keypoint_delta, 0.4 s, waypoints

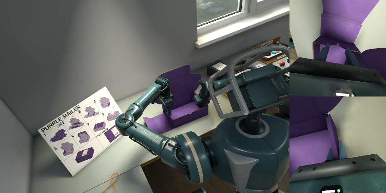R 183 877 959, -16 90 42, 94 1 34, 10. L -23 815 872, 1 100 2, -35 -1 94, 50. Base. Camera 1698, -12 61 78, 98 19 0

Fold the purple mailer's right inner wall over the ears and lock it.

R503519495503497509495497506 L502513498498501501502500493 B500500500
